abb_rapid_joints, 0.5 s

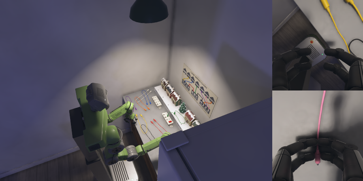R joints 1 -20 70 53 133 130 -131, 481 -204 -1, 0 0 -100, -13 -99 0, 0, tips 18 -7 132, 18 8 132, -18 13 131, -18 -14 131. L joints -2 -59 72 101 116 153 -101, 301 189 51, 0 0 -100, 77 -64 0, 25, tips 19 21 131, 18 -21 131, -18 -21 131, -18 21 131. Torso joints 686. Base. Camera 81 -814 1532, 20 67 -71, 93 -35 -7
T_ROB_R: MoveAbsJ [1.1,-19.9,70.2,53.2,133.0,130.2,-130.7], vmax, fine, tool0;
T_ROB_R: g_MoveTo 0.0;
T_ROB_R: Set_thumb [18.1,-6.6,132.2];
T_ROB_R: Set_index [18.4,7.5,132.2];
T_ROB_R: Set_middle [-18.4,13.5,130.8];
T_ROB_R: Set_ring [-18.4,-14.1,130.7];
T_ROB_L: MoveAbsJ [-2.3,-59.2,72.3,101.2,116.1,152.5,-101.4], vmax, fine, tool0;
T_ROB_L: g_MoveTo 25.3;
T_ROB_L: Set_thumb [18.7,20.6,130.9];
T_ROB_L: Set_index [18.4,-20.7,130.6];
T_ROB_L: Set_middle [-18.4,-20.7,130.8];
T_ROB_L: Set_ring [-18.4,20.9,130.7];
Set_torso [685.7];
Set_base [0.0,0.0,0.0];

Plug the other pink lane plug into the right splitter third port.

T_ROB_R: MoveAbsJ [1.1,-19.7,70.0,53.1,133.0,130.2,-130.6], vmax, fine, tool0;
T_ROB_R: g_MoveTo 0.2;
T_ROB_R: Set_thumb [18.1,12.3,115.5];
T_ROB_R: Set_index [18.4,-21.8,106.9];
T_ROB_R: Set_middle [-18.4,-15.1,109.7];
T_ROB_R: Set_ring [-18.4,14.8,109.5];
T_ROB_L: MoveAbsJ [-2.3,-59.2,72.4,101.1,116.0,152.5,-101.4], vmax, fine, tool0;
T_ROB_L: Set_index [18.4,-20.9,130.7];
T_ROB_L: Set_middle [-18.4,-21.6,130.8];
T_ROB_L: Set_ring [-18.4,21.5,130.7];
